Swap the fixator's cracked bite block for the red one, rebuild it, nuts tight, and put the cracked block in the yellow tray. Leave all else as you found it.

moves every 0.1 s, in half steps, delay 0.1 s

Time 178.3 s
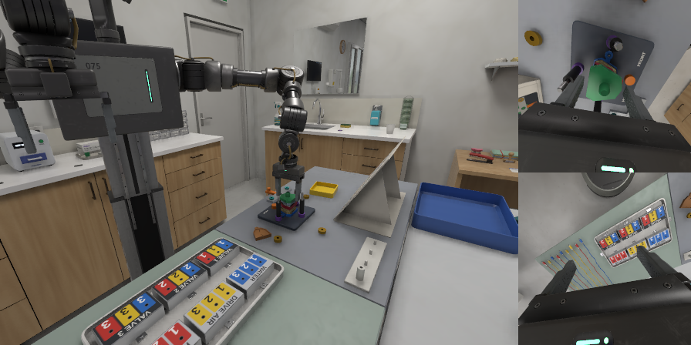C519 R414524351500600500581500559110e359420351 L525599448500600500420500560072e532492497

L500452500
L500458502502498500495
L493474511502482500500
L487494522500464500500
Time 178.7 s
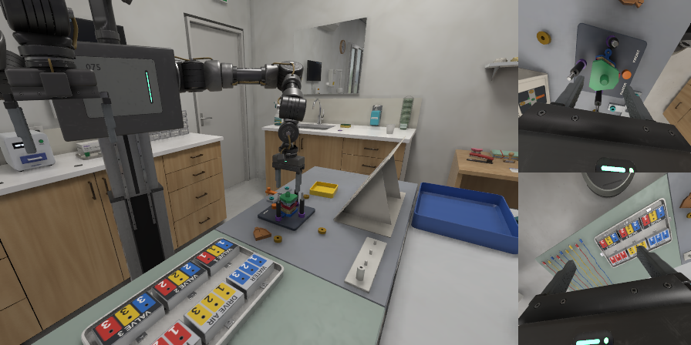C519 R414524351500600500581500559110e359420351 L525589448500600500419500558072e531489500

L481510541500442500495
L474524560500424500500
L475534583500414500495
L484540599500414500500e477514583
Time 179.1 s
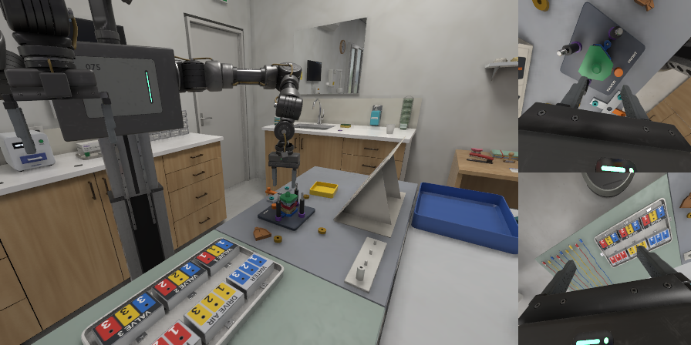C519 R414524351500600500581500559110e359420351 L520592458500600500401500517057e529492511

L501544605500414500495e472508590
L516546602500414500500
L527544588500414500500
L533540571500418500500
